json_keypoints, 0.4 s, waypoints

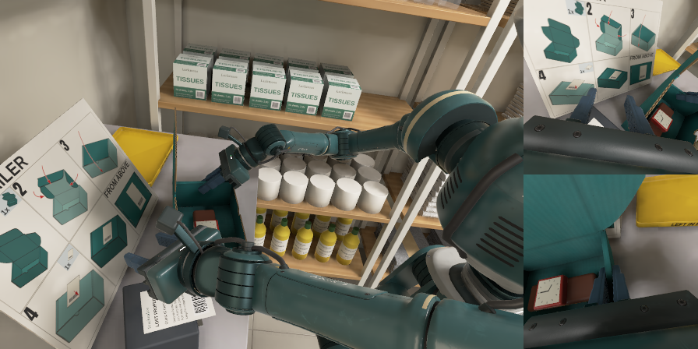R 553 -340 66, 75 3 -66, 4 -100 0, 9. L 654 -45 174, 60 -66 -46, -74 -68 1, 48. Base. Camera 595 320 590, -22 -78 -58, -97 18 13
{"right": {"points": [463.0, -343.6, 145.1, 552.3, -326.0, 65.5, 553.3, -354.7, 65.5]}, "left": {"points": [582.8, 33.6, 229.5, 629.2, -68.0, 174.2, 679.3, -22.2, 173.6]}, "base": [0.0, 0.0, 0.000]}

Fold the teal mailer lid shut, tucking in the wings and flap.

{"right": {"points": [463.0, -343.8, 144.9, 552.5, -330.4, 65.4, 553.2, -350.4, 65.4]}, "left": {"points": [550.7, 19.5, 228.0, 583.9, -89.6, 173.1, 647.9, -41.0, 174.1]}, "base": [0.1, -0.1, 0.000]}
